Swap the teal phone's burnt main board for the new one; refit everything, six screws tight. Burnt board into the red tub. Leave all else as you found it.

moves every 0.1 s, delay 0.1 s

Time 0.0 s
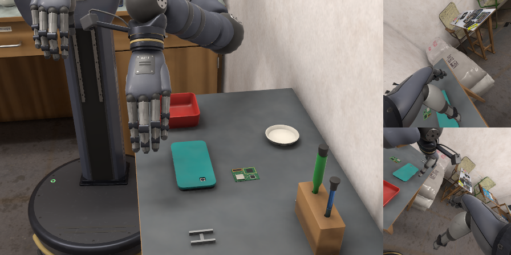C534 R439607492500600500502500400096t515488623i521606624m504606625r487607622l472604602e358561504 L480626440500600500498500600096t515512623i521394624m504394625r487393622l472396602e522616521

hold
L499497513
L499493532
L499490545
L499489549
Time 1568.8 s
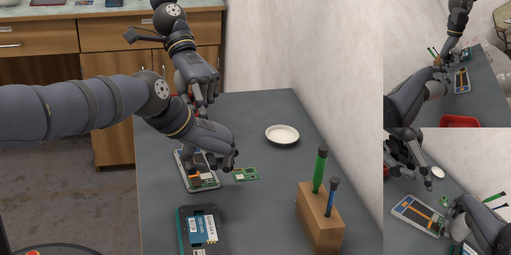C534 R511645429504600501597496525004t518532605i518560606m506543573r490541565l479539559e435572365 L504638465504594466453532582000t532422595i529390621m505459564r490462559l478463555e477557566

Rt500497501 L503508495501517495500
Rt500499500 L504509495501518495500
L505511494501517494500
L503516493501513496500
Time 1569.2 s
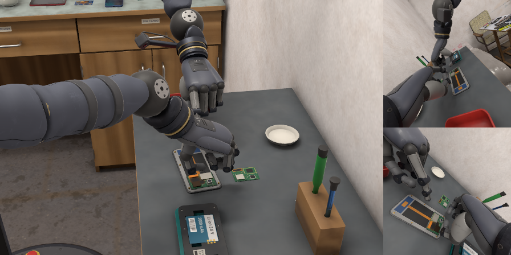C534 R511645429504600501597496525007t518531606i518563608m506543574r490540566l479539560e435572365 L506642462503594466482534592000t532422595i529390621m505459564r490462559l478463555e477561561

L502519492500508498500e493520483
L502521492
L502520493
L501512495500500499500
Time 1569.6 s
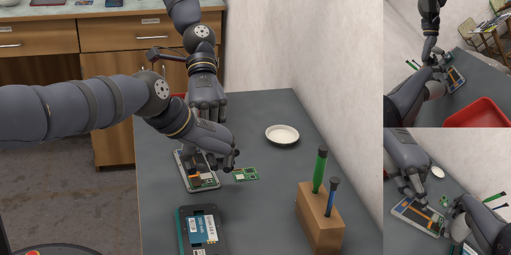C534 R511645429504600501597496525007t518531606i518563608m506543574r490540566l479539560e435572365 L507649459502594466493534594000t532422595i529390621m505459564r490462559l478463555e475568555

hold
hold
hold
hold
hold
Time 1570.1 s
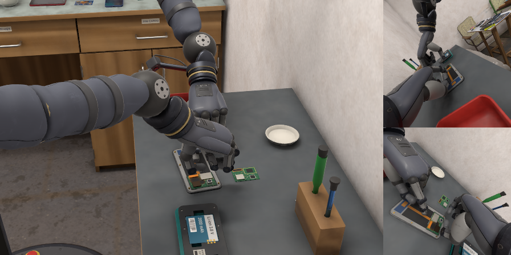C534 R511645429504600501597496525007t518531606i518563608m506543574r490540566l479539560e435572365 L507652458503594466493534594000t532422595i529390621m505459564r490462559l478463555e474570553

R500505500 L500502500
R500510500 L501505500
R500512500 L500506500
R500511500 L500506500
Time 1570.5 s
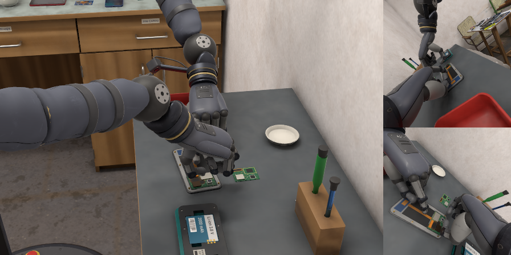C534 R511648429504600501597496525007t518531606i518563608m506543574r490540566l479539560e435573366 L507654458503594466493534594000t532422595i529390621m505459564r490462559l478463555e473571552

L499506501
R500502500 L499505500
L500504500
hold
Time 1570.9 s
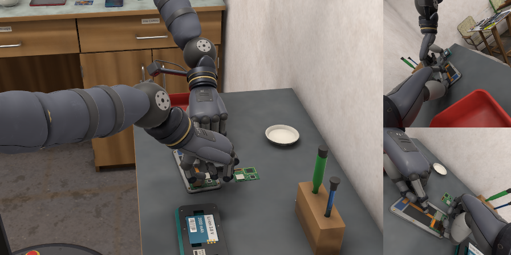C534 R511650429504600501597496525007t518531606i518563608m506543574r490540566l479539560e435574367 L507655458503594465493535594000t532422595i529388621m505459564r490462559l478463555e472573551

Li500503501
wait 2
Li500504502
R500501500
R500504500e502500500 L499504500
